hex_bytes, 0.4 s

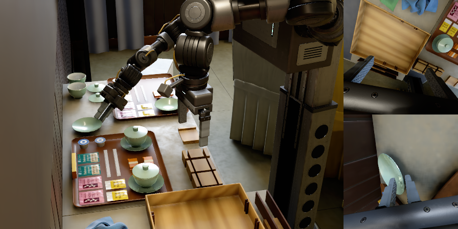R -286 922 1624, -58 64 -51, 48 77 42, 20. L 51 604 1003, 0 100 0, -39 0 92, 110. Base. Camera 949, 0 49 87, 100 0 0

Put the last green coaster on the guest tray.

80280080C800800800E49800800800800800800000800800800
